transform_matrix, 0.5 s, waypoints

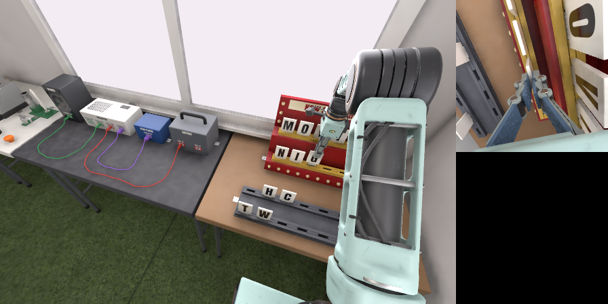R 628 -1 155, 1 0 -100, 100 0 1, 5. Base. Camera -5 161 752, 64 22 -74, 32 -95 0
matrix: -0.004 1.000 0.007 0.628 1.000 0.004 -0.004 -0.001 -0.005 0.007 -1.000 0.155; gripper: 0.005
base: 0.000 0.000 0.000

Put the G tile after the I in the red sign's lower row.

matrix: -0.004 1.000 0.007 0.628 1.000 0.004 -0.002 -0.001 -0.002 0.007 -1.000 0.143; gripper: 0.000
